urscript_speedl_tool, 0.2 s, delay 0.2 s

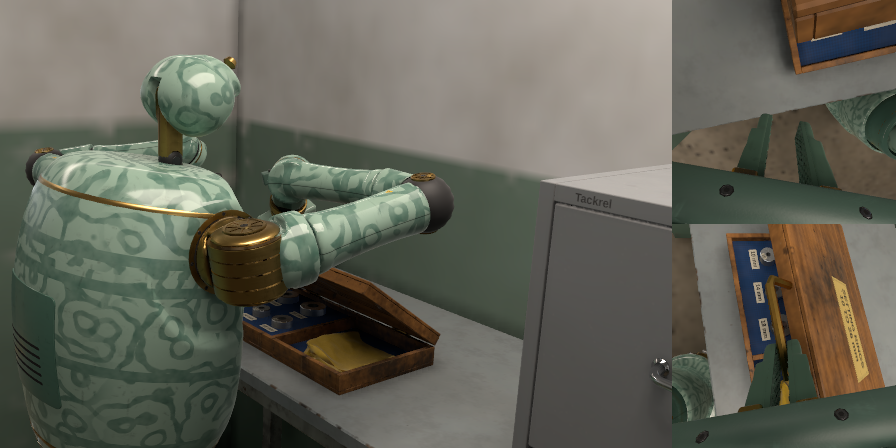R -88 419 1521, -9 81 58, 72 -35 60, 9. L -317 465 1718, 0 100 0, 24 0 -97, 24. Base. Camera 1474, 1 23 97, 100 -5 0

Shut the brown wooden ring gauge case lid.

speedl(in_tool([-0.083, -0.124, 0.138, 0.30, 0.00, 0.14]), a=5) # right
rq_move(237) # right
speedl(in_tool([0.000, 0.000, 0.000, 0.00, 0.00, 0.00]), a=5) # left
rq_move(199) # left
set_base([0.000, 0.000, 0.00])
